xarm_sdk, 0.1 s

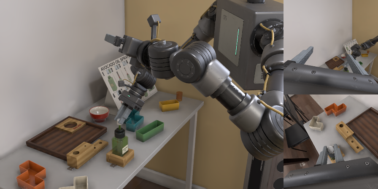R 544 -91 951, 57 32 -76, 49 -87 0, 21. L 539 248 1374, 35 -93 -7, -86 -29 -41, 110. Camera 624 1218 1646, -12 -91 -40, -99 13 1
right.set_servo_cartesian([544.3, -91.0, 951.0, 180.0, -40.8, 29.1])
right.set_gripper_position(161)
left.set_servo_cartesian([539.1, 248.5, 1373.5, -99.6, -65.5, -150.6])
left.set_gripper_position(850)

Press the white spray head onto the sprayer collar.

right.set_servo_cartesian([544.1, -92.1, 941.6, 180.0, -40.9, 29.1])
right.set_gripper_position(4)
left.set_servo_cartesian([538.5, 247.7, 1374.0, -99.7, -65.4, -150.6])
